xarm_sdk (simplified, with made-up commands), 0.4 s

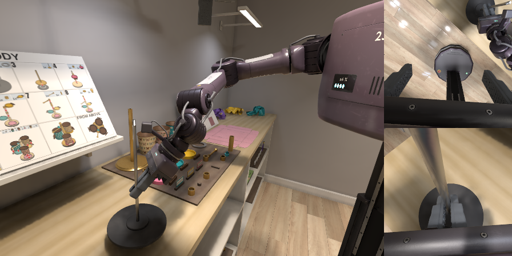R 636 -40 142, 65 15 -74, 22 -98 0, 8. L 500 117 521, 0 0 -100, 0 -100 0, 110. Base. Camera 557 398 443, -12 -95 -29, -99 12 4
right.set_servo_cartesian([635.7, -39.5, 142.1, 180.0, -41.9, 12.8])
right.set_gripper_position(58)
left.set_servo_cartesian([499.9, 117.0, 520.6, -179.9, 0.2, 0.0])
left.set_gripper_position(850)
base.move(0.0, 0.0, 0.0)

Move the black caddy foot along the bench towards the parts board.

right.set_servo_cartesian([586.7, -107.1, 128.1, 179.8, -42.1, 12.8])
right.set_gripper_position(0)
left.set_servo_cartesian([498.4, 116.7, 521.0, -180.0, 0.0, 0.0])
base.move(0.0, 0.3, 0.0)
